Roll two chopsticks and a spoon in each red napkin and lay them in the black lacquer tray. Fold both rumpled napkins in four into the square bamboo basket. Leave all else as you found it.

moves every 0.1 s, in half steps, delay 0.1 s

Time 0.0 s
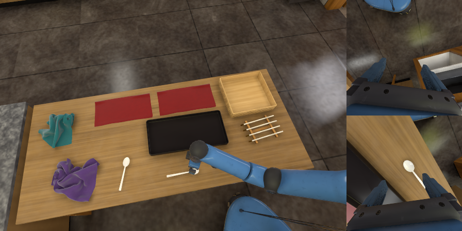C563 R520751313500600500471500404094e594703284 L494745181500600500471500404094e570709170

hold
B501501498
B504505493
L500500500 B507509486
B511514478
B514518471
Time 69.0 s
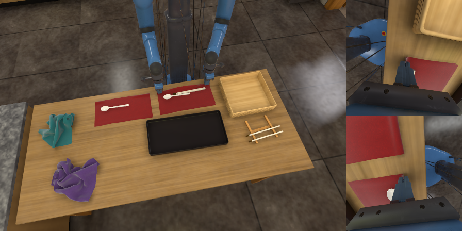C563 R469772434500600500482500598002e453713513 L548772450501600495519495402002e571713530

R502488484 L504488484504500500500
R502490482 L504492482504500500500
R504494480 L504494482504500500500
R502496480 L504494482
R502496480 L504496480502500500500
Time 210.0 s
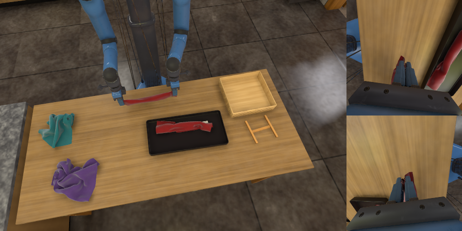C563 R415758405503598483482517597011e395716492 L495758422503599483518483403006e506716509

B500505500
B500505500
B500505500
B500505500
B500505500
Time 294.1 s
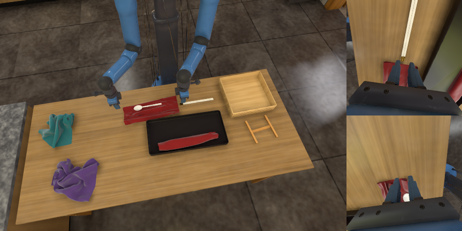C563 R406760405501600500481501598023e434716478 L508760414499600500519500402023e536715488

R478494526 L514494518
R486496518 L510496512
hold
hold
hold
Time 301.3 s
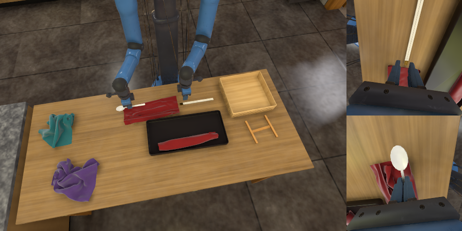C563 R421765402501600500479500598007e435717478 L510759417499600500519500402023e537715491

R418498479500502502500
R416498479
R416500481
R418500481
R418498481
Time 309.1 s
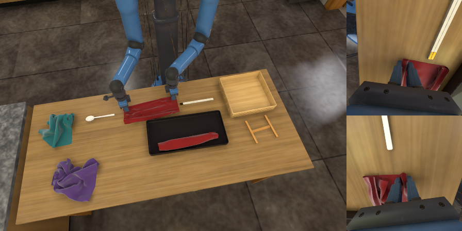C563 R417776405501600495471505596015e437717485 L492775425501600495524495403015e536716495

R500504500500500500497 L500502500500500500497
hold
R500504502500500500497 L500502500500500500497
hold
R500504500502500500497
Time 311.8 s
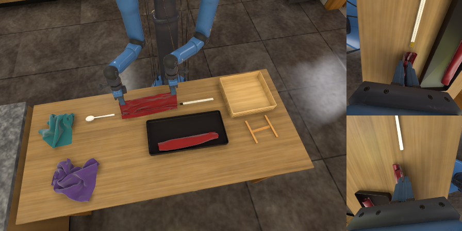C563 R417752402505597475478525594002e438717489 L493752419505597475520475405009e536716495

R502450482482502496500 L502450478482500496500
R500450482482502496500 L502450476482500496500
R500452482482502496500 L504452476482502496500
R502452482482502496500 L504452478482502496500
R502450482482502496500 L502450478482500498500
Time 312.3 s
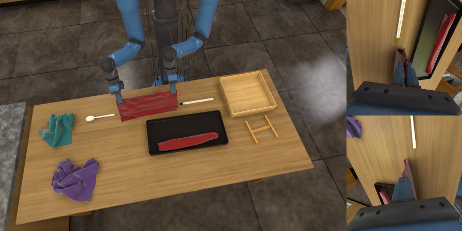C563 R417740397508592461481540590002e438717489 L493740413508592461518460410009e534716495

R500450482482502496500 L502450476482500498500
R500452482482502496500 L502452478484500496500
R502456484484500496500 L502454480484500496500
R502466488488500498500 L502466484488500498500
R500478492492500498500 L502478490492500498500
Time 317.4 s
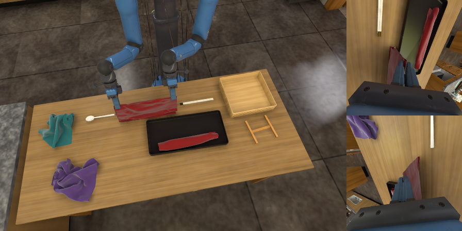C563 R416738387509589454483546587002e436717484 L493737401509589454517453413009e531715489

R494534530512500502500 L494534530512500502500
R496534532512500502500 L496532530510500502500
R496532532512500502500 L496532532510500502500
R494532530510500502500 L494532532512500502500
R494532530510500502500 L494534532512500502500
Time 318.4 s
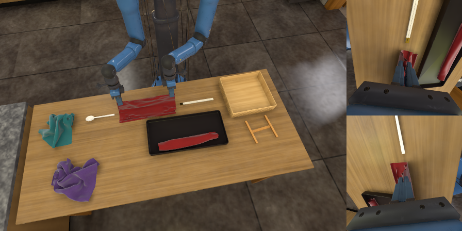C563 R413755403505596472481528594002e439716491 L490755417505596472518472406009e535716495

R494530534512500502500 L496530534512500502500
R494530534512500502500 L494530534510500502500
R494530532510500502500 L494528532510500502500
R494528534510500502500 L494528534510500502500
R494528534510500502500 L494530534510500502500
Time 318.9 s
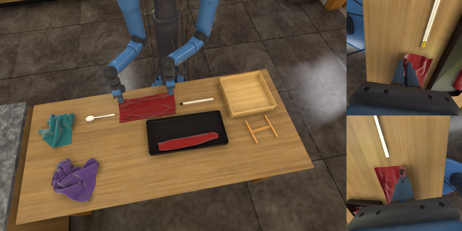C563 R412764412504598482481518596002e441716495 L488764426504598482519482403009e537716498

R494528534510500502500 L494528534510500502500
R494526532510500502500 L494526532510500502500
R496522528510500502500 L496522528508500502500
R496518524508500502500 L496518524508500502500
R496512516 L496514520506500502500
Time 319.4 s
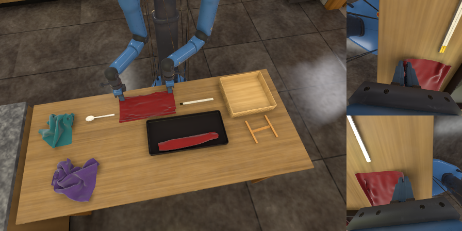C563 R410772421502600492481508598002e443716498 L486772436502600492519492402009e539717500

R498506510 L498510518504500502500
L500504510502500500500
L500500502
hold
hold
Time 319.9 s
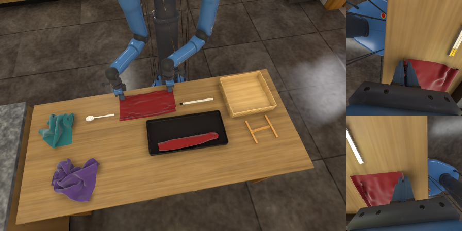C563 R409773423501600493481507598002e444715499 L486773439501600494519494402009e539717501

R500500500500500500522 L500500500500500500515
hold
hold
R500498500
hold
hold
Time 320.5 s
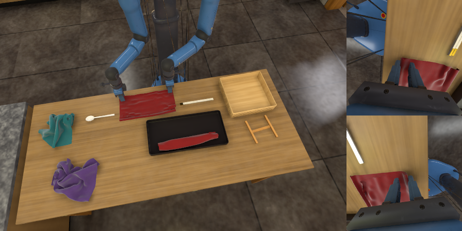C563 R409773423501600493481507598024e444715499 L486774439501600494519494402024e539717501

hold
R500500500
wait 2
R500494500502500500500 L500492502502500500503
R500486502504500500500 L498486502
R498476502504500500500 L500476502504500500500
R496468500506500502500 L504468502506500502500
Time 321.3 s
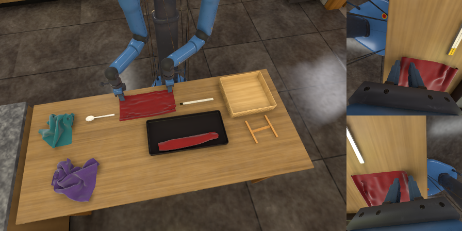C563 R409770423501600495481505598024e443716498 L486771439501600496519496402027e539717501

R488472492506500502500 L516470496506500502500
R478478480504500500500 L530478490504500500500
R468488468 L544488482
R460496460 L554496477
R456500456 L560498475
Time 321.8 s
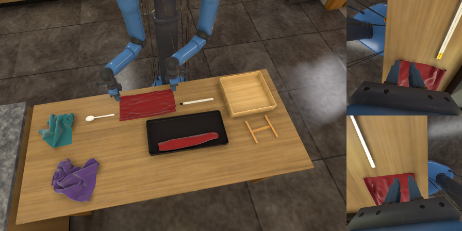C563 R402765417501600498481502598024e438717488 L495765436500600499519499402027e540717502

R456498454 L562498475500502500500
R456498454 L562498475
R456498456 L560498475
R456498456 L560496475
R456498454 L562496475
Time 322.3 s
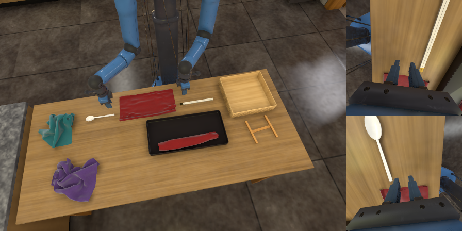C563 R391765404501600498481502598024e430716473 L512765429500600499518500402027e542717503

R456498454 L562498473
R458498456 L560498473
R458498458 L558498475
R460498460 L554498479
R470498470 L540498482500502498500
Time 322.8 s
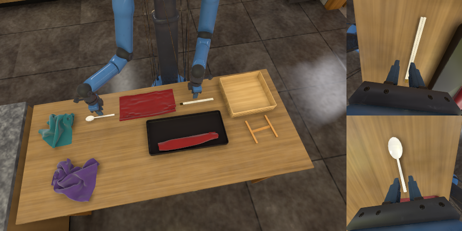C563 R379765392501600499481502598024e421712460 L529764422500600499518499402027e542717500

R482498482 L526498488
R492498492 L512498496
L504498500
hold
hold
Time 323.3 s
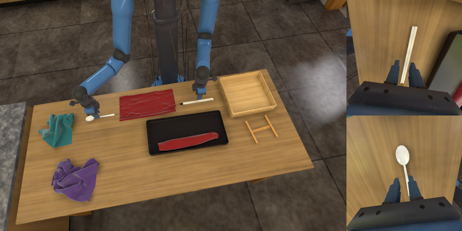C563 R377765389501600498481502598024e419711457 L532764420500600499517499402027e542717499

R500504500 L502504498
R500508500 L508508496
R500512504502502500500 L514514496
R500516506 L518518496
R500520506502502502500 L518522496
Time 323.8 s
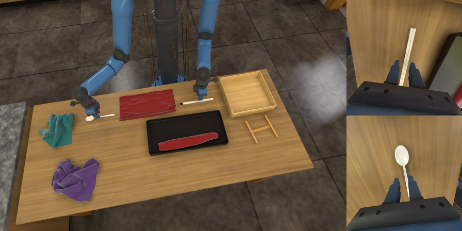C563 R377767390501600499482501598024e419711458 L535767420500600500517500402027e542717499

R500520504 L516522494500500502500
R500520502 L510522496
R500522502 L504520498
R500520502 L500520500
R500518502 L500518502
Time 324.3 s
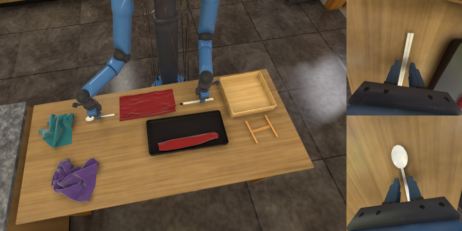C563 R376773391500600500482500598024e420711458 L537773418499600500517500402027e542717499

R500514500 L500514502
R500508500 L500508500
hold
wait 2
R500500500500500500497 L500500500500500500497
hold
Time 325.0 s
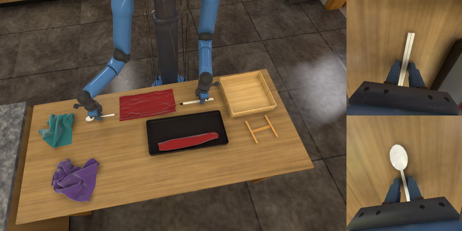C563 R376776391500600500482500598024e420711458 L537775419500600500517500402027e542717499

hold
hold
L500500502500500500497
hold
L500500500500500500497
R500498500500500500497
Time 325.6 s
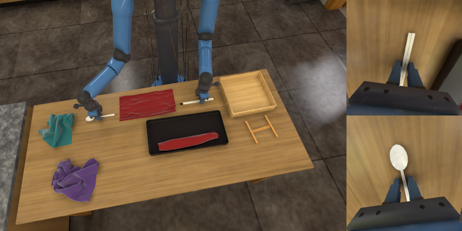C563 R376776391500600500482500598021e420711458 L537775419500600500517500402021e542717499

L500498500500500500497
R500500500500500500497
L500500500500500500497
R500500500500500500497
L500500500500500500497
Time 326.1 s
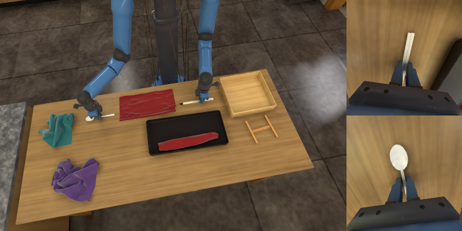C563 R376776390500600500482500598015e420711458 L537775419500600500517500402014e542717499

R500498500500500500497
hold
R500500500500500500497
L500500502500500500497
hold
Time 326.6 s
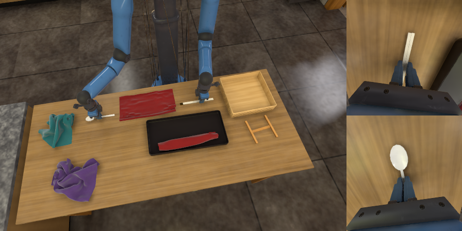C563 R376775390500600500482500598007e419711458 L537775419500600500517500402013e542717499

L500500500
hold
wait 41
R500494500 L500494500
R502486502 L500486500
R504474502 L500474500
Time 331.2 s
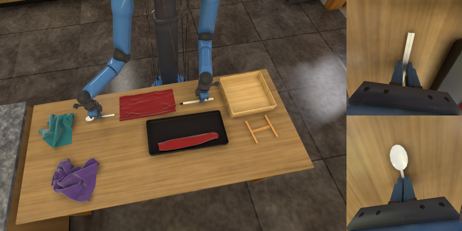C563 R376774391500600500482500598007e420711458 L537774419500600500517500402013e542717499

R504466502 L500466500
R510462502 L500464502
R520464506 L500466502
R538474510 L500474504
R556484517 L500484508
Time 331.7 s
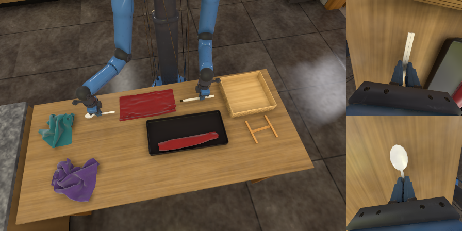C563 R381765392499600500482500598007e422712461 L537765419500600499517499402013e542717499

R574492523 L500492512
R580496525 L500496512500498500500
R582498525 L500496512
R582498523 L500496512
R584498525 L500498512
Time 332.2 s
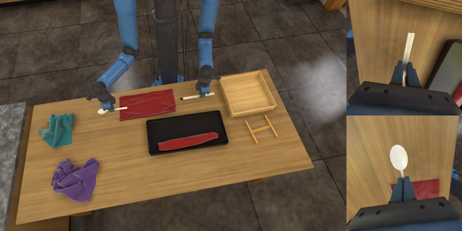C563 R403764398499600500482500598007e432716472 L537764422500600499518500402013e542717502

R584498525 L500498512
R582498525 L500496512
R582498525500498498500 L500496512
R582498525 L498496512
R582496523 L498498512
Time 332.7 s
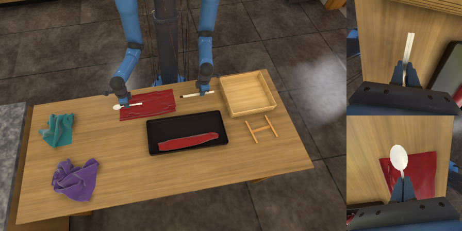C563 R426763405499600500481500598007e437717484 L537763425500600499518499402013e543717505

R582496523 L500498512502498500500
R582498525 L500496512
R580498525 L500496512500500500500
R574496521 L500498510
R556498515 L500498508
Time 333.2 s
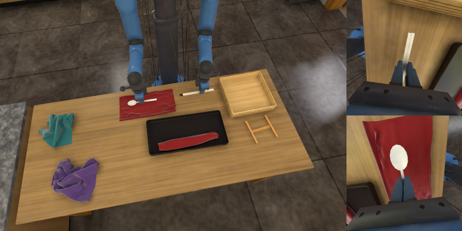C563 R447762412499600500481500598007e436717490 L537762429500600500519500402013e543717507

R536500510 L500498506
R516500504
hold
hold
hold
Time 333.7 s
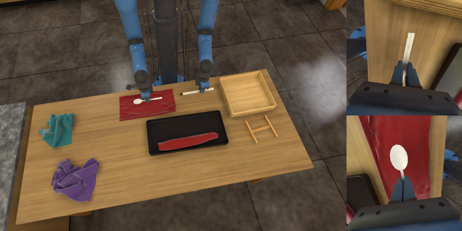C563 R452762413500600500481500598007e435717490 L537762429500600500519500402013e543717508

hold
B500499500
B500493500
B500483500
B500472500
B500462501
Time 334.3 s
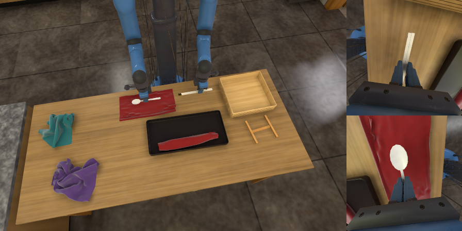C563 R446762412499600500481500598007e429717489 L531762428499600500519500402013e536717507

B499454501
B499450500
B499449500
B500450501
B500454501
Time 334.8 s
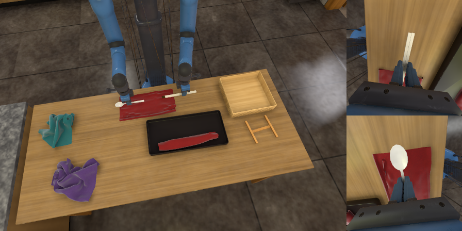C563 R419762407500600500481500598007e402717484 L504762424500600500519500402013e510717502

B500461501
B500469500
B500478500
R506498502 B500490500
hold
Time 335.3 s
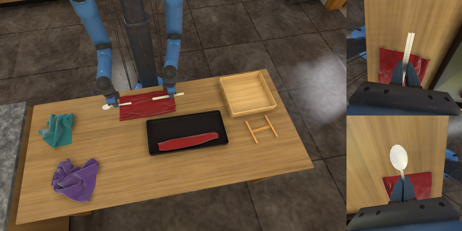C563 R404763404501600500481500598007e388717481 L488762421500600500519500402013e495717499

hold
hold
hold
hold
hold
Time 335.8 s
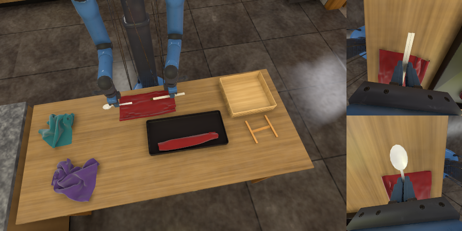C563 R405762404500600500481500598007e388717481 L490762421500600500519500402013e495717499

hold
hold
hold
hold
hold
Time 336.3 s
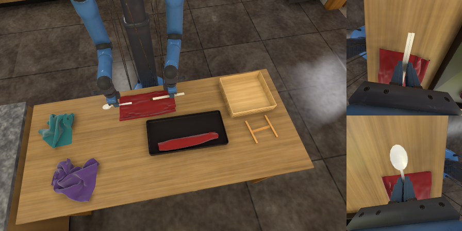C563 R405762404500600500481500598007e388717481 L490762421500600500519500402013e495717499

hold
hold
hold
hold
hold
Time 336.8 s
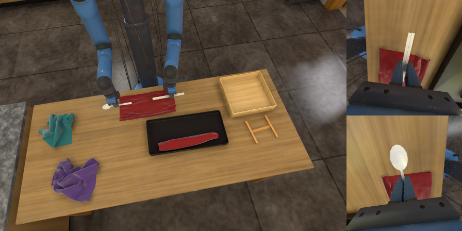C563 R405762404500600500481500598007e388717481 L490762421500600500519500402013e495717499

hold
hold
hold
hold
R508500504 L502498502
R520502508 L502498504
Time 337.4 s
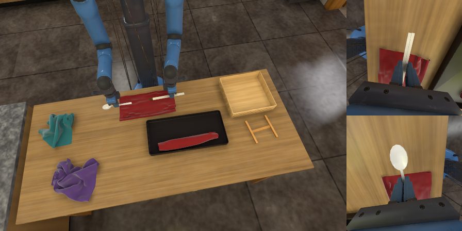C563 R405762404500600500481500598007e388717482 L490762421500600500519500402013e495717500

R534504512 L504498508
R544506516 L506496512
R552508519 L508496514
R556508521 L508496514
R556508521 L508494514
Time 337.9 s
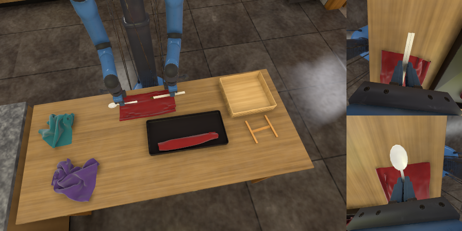C563 R415764408500600500481500598007e387717482 L491762423500600500519500402013e495717502

R556508521 L508494514
R556506521 L508496514
R556506521 L508496514
R552510521 L506496514
R544512516 L506496512
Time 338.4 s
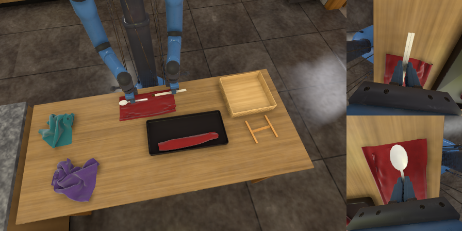C563 R430766414499600499481500598007e387717480 L493760427500600500519500402013e495716506

R528512510 L504496510
R516514506 L500498510
R506518502 L498500508
R502520500 L498500508
R500518500 L498498506
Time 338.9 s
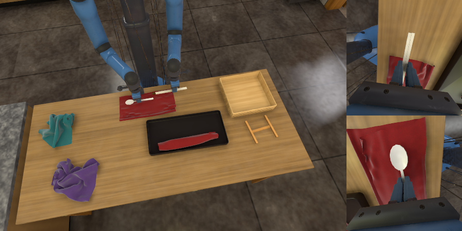C563 R437770416500600500481500598007e387717478 L494760430500600500519500402013e495716508

R500516500 L500498506
R500512500 L500500506
R500508500
hold
hold
